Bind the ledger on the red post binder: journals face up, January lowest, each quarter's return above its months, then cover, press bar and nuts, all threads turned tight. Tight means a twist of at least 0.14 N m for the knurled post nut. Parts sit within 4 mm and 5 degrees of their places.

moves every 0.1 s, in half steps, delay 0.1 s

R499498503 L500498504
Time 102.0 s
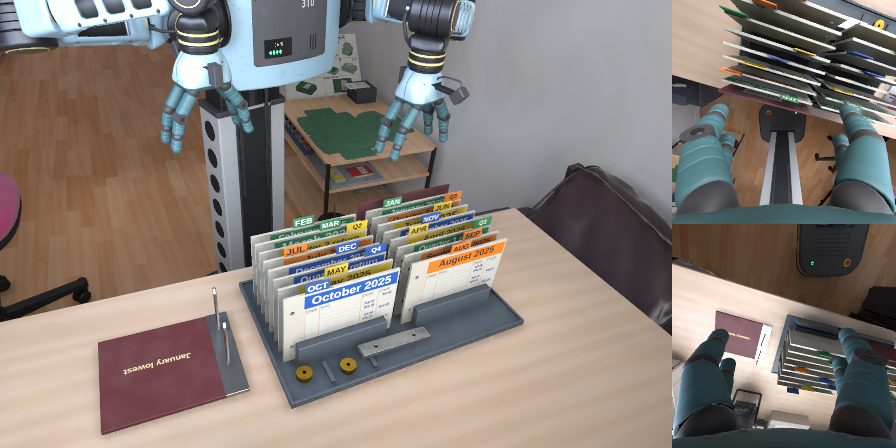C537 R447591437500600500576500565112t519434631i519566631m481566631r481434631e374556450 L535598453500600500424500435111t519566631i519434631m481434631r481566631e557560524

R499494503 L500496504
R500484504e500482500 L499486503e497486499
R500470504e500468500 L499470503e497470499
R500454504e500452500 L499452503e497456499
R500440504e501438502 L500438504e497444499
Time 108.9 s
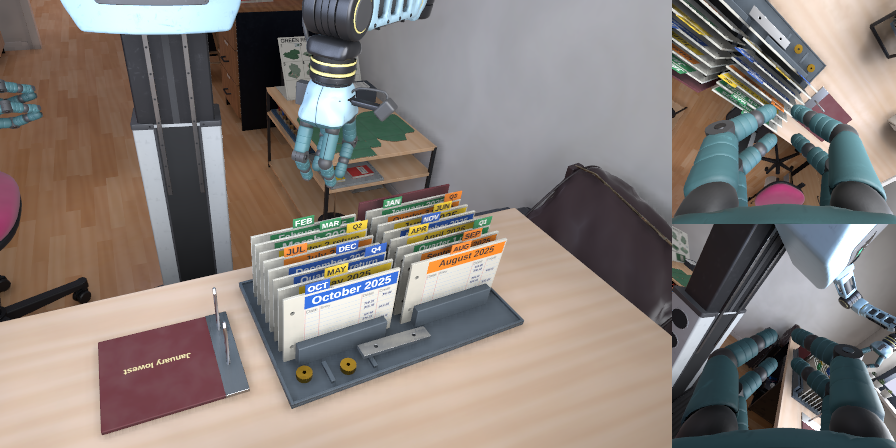C537 R360598462589504546535430438010t519487629i519513630m481514630r481487630e292524456 L498590407497600496462496407014t519515631i519484631m481484631r481516631e528538477

R544660466411592504500t500496502i500504502m500504502r500496502 L590542592504448498500t500501500
R559660457410590511500 L583540596504450500500
R581654442413588517500i500504502m500504502 L575536597504450500500
R598642427422588522500i500502501r500498501 L568532596504452500500
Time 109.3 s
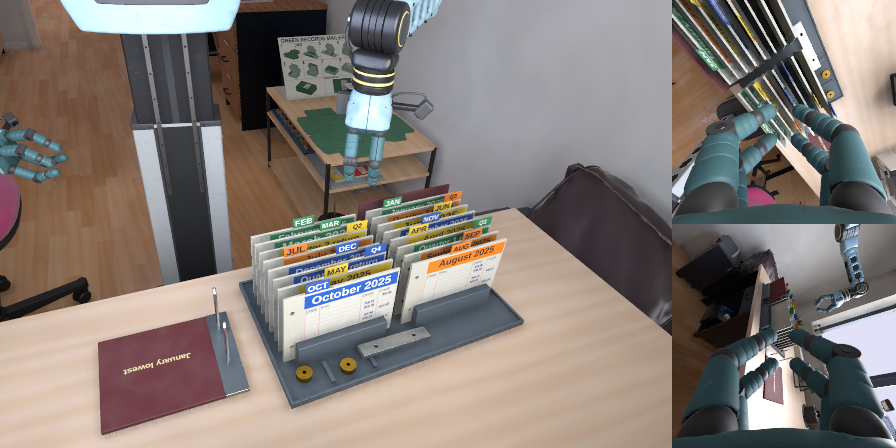C537 R368624455599512491509406468014t519485631i519515631m481515631r481485631e290543467 L513598422498600497491497400015t519516631i519484631m481484631r481516631e535538494

R616620408433588523500 L558528594504454498500
R628596391445588524500 L552524591504458498500
R636568380459586521500 L544520588504460498500
R636542376473580517500 L537518582503464501500
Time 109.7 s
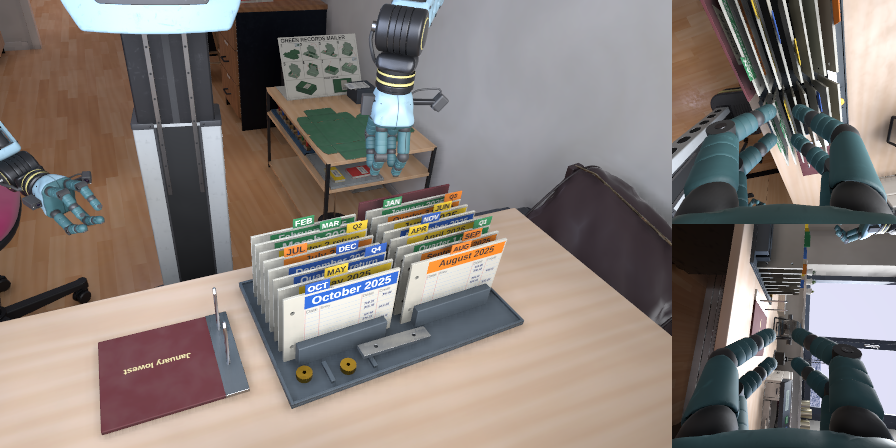C537 R387644438581508442511401501016t519484631i519516631m481516631r481484631e302572487 L522602437499600498517498401015t519516631i519484631m481484631r481516631e538535510

R631516380487572510500 L528514573503468501500
R625494385496562506500 L523512567503470501500
R610480401503550501500 L515506555502476499500
R594472418506540499500 L512504545502480499500
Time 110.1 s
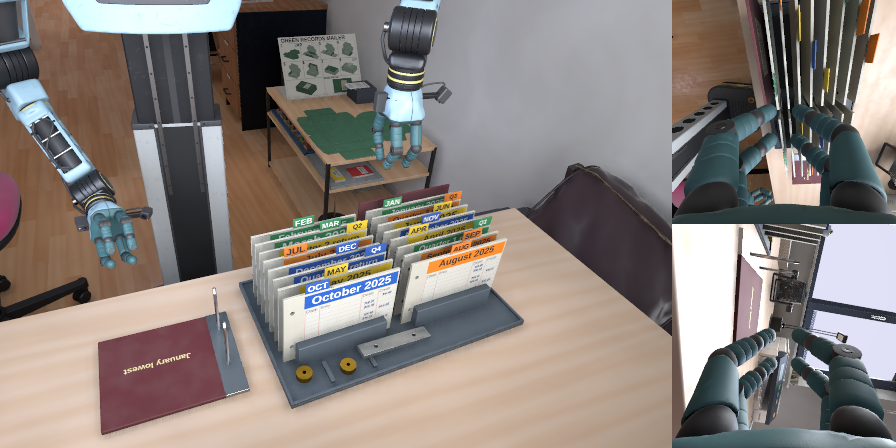C537 R408647419553506415518402504016t519484631i519516631m481516631r481484631e331591499 L528605449499600499535499406015t519516631i519484631m481484631r481516631e538531522

R568472439507528497500 L507502534502486499500
R547476458507518497500 L502500523502490499500
R524484475 L500500513
R510490489502506499500
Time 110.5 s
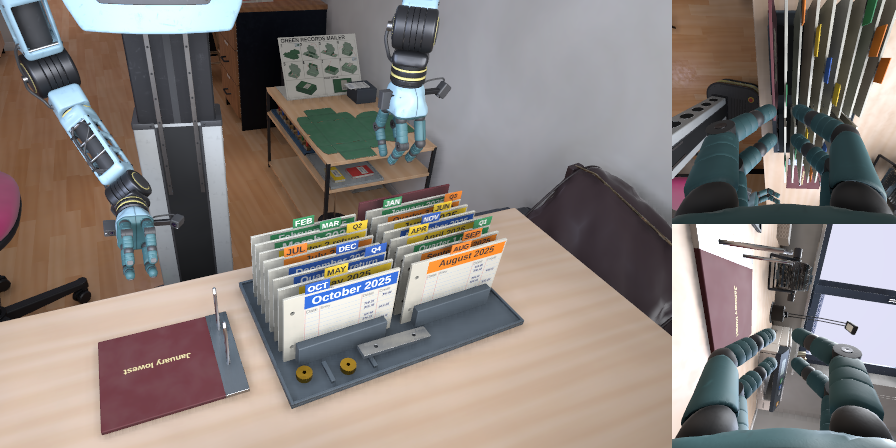C537 R420643409540508409516401498016t519484631i519516631m481516631r481484631e350595501 L529605454500600500542500409015t519516631i519484631m481484631r481516631e537529527

R500496496
hold
hold
hold
hold
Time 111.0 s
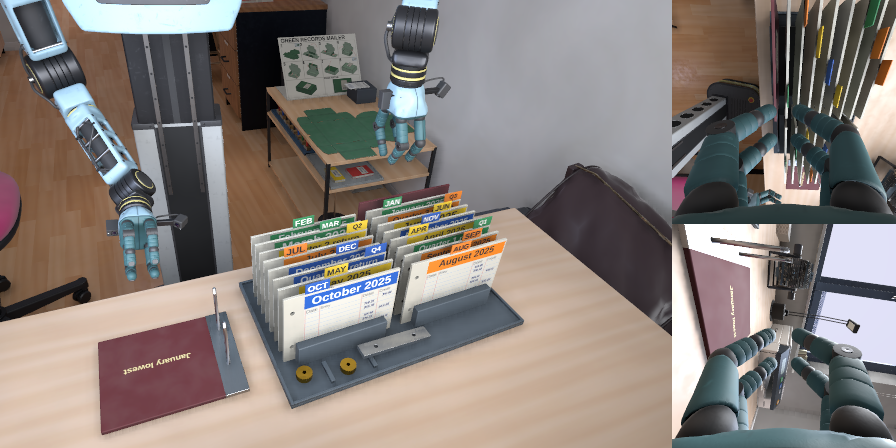C537 R421643408538509408516401497016t519484631i519516631m481516631r481484631e353595502 L529605454500600500543500410015t519516631i519484631m481484631r481516631e536529527

L496498502
R496498502 L495496503
hold
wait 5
L504506498
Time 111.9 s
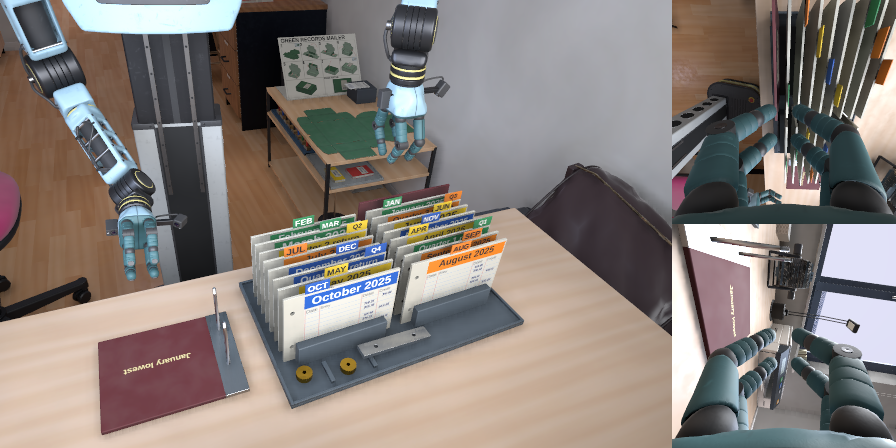C537 R420643408538509408516401497016t519484631i519516631m481516631r481484631e353595502 L529605455500600500543500410015t519516631i519484631m481484631r481516631e536528528

L509516496
L511538495
L506560495
L503574496
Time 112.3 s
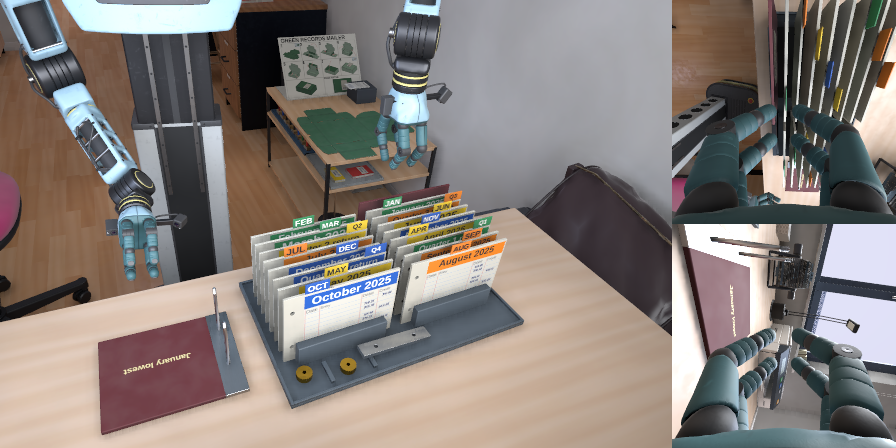C537 R420643408538509408516401497016t519484631i519516631m481516631r481484631e353595502 L530609454500600500543500410015t519516631i519484631m481484631r481516631e537529526

L500576500
L496560502
L497538504
L497518504
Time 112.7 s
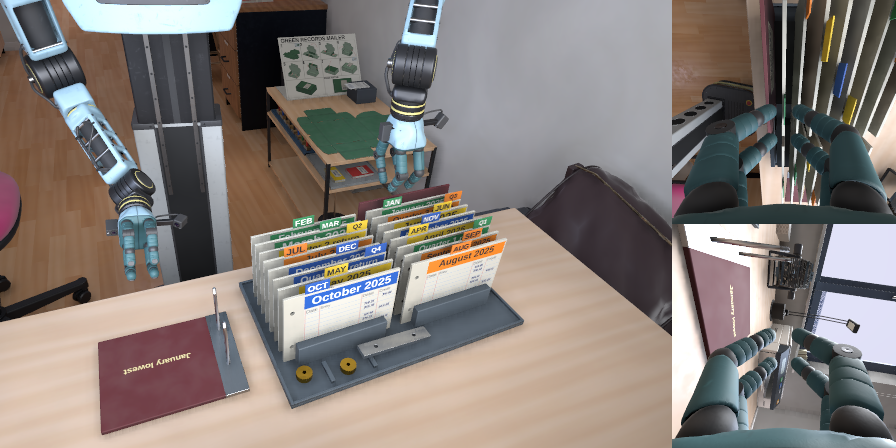C537 R420643408538509408516401497016t519484631i519516631m481516631r481484631e353595502 L531621453500600500543500410015t519516631i519484631m481484631r481516631e537533522

hold
hold
hold
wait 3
L497508499t500497499i500504499m500504499r500496499
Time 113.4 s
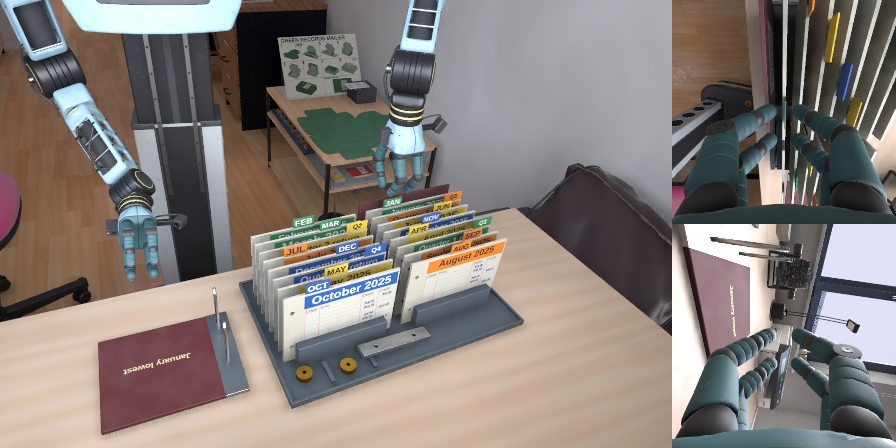C537 R420643408538509408516401497016t519484631i519516631m481516631r481484631e353595502 L531622454500600500543500410015t519516631i519484631m481484631r481516631e537533522

L499518498t500488495i500516493m500516493r500484493
L499536498t500496498i500506498m500506498r500494498
L500544500t500489495i500517492m500517492r500483492
L500540500t500501501i500499501m500500501r500500501
